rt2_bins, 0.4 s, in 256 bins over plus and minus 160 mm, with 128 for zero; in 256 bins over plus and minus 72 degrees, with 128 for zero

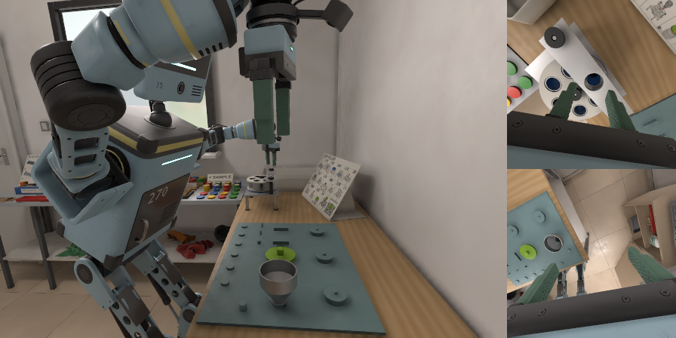R 569 -348 494, 0 0 -100, 0 -100 0, 110. L 317 690 241, 1 1 -100, 78 -63 0, 47. Base. Camera 644 -705 517, -29 93 -21, 96 29 -4

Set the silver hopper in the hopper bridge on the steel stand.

0 128 128 128 128 128 128 0 146 53 126 128 128 129 114 128 128 128
